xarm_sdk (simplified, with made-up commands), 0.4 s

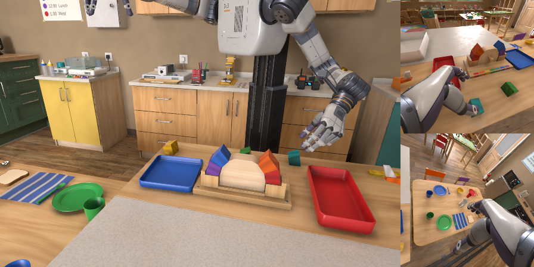R 624 7 458, 0 0 -100, 100 0 0, 96, tips 15 -12 123, 21 106 124, 4 106 125, -13 107 122, -28 104 102. L 207 460 95, 39 -44 -81, -74 -67 0, 75, tips 15 -2 124, 23 -91 126, 7 -92 125, -10 -40 66, -22 -40 59. Base. Camera 846 866 400, -50 -78 -38, -84 54 0
right.set_servo_cartesian([624.3, 7.0, 458.3, -179.9, -0.1, 90.0])
right.set_gripper_position(850)
right.move_thumb(14.9, -12.0, 123.1)
right.move_index(21.1, 105.6, 124.2)
right.move_middle(3.9, 106.3, 125.3)
right.move_ring(-12.6, 106.7, 121.6)
right.move_little(-28.2, 104.3, 102.2)
left.set_servo_cartesian([207.0, 460.4, 94.6, 179.9, -36.0, -47.7])
left.set_gripper_position(660)
left.move_thumb(15.2, -1.9, 124.4)
left.move_index(23.2, -91.3, 125.7)
left.move_middle(6.7, -91.5, 125.2)
left.move_ring(-9.7, -40.1, 65.6)
left.move_little(-21.7, -39.5, 59.0)
base.move(0.0, 0.0, 0.0)

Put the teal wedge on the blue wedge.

right.set_servo_cartesian([624.9, 7.0, 458.0, -179.9, 0.0, 90.0])
left.set_servo_cartesian([179.1, 450.5, 68.0, 179.8, -47.8, -47.4])
left.move_thumb(14.4, -1.9, 124.2)
left.move_index(23.2, -92.2, 125.7)
left.move_middle(6.6, -92.1, 125.2)
left.move_ring(-9.7, -40.2, 65.4)
left.move_little(-21.5, -39.5, 59.1)
base.move(0.0, -0.1, 0.0)
